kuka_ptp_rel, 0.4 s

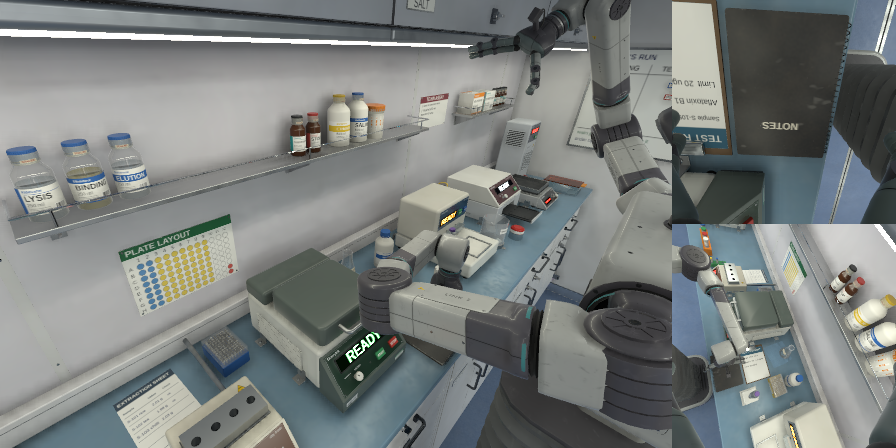R joints 122 59 -55 104 120 -92 73, 432 -225 760, 47 60 -64, 88 -28 38, 126, tips 0 -101 126, 12 102 129, -12 102 129. L joints 77 10 -97 87 -103 78 -101, 386 -90 94, 0 -3 -100, -100 0 0, 126, tips 0 96 130, 12 -95 133, -12 -95 133. Torso joints 391. Camera 80 691 811, 62 -63 -47, -71 -70 1

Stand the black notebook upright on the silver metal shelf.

L: PTP_REL {A1 -2.56, A2 -2.52, A3 -2.40, A4 -4.65, A5 -1.83, A6 -1.64, A7 -0.94}
